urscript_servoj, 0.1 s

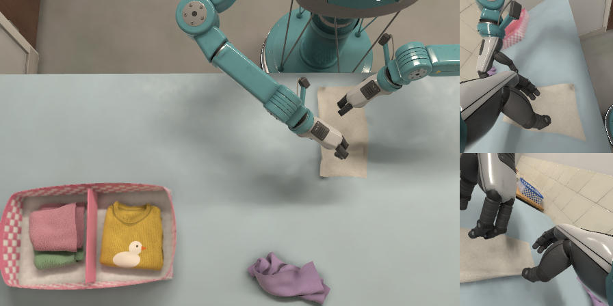R joints 78 48 -79 98 88 -37 -10, 549 -117 863, 3 24 -97, 58 79 21, 48, tips 15 15 124, 21 78 125, 4 78 125. L joints 78 19 -79 108 61 -71 32, 426 -43 863, -16 6 -99, -55 82 14, 49, tips 15 -15 124, 21 -79 126, 4 -79 126. Torso joints 243. Base. Camera 853 -376 2042, -23 0 -97, 1 100 0
servoj([1.3539, 0.8360, -1.3870, 1.7094, 1.5406, -0.6520, -0.1819]) # right
rq_move(127) # right
set_thumb([0.015, 0.015, 0.124]) # right
set_index([0.021, 0.078, 0.125]) # right
set_middle([0.004, 0.078, 0.125]) # right
servoj([1.3624, 0.3344, -1.3803, 1.8766, 1.0577, -1.2454, 0.5568]) # left
rq_move(124) # left
set_thumb([0.015, -0.015, 0.124]) # left
set_index([0.021, -0.079, 0.126]) # left
set_middle([0.004, -0.079, 0.126]) # left
set_torso([0.243])
set_base([0.000, 0.000, 0.0000])

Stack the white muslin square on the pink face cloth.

servoj([1.3711, 0.8567, -1.4174, 1.8119, 1.2959, -0.6628, 0.1970]) # right
rq_move(128) # right
servoj([1.3291, 0.4003, -1.3487, 1.9202, 1.0037, -1.2333, 0.6686]) # left
rq_move(125) # left
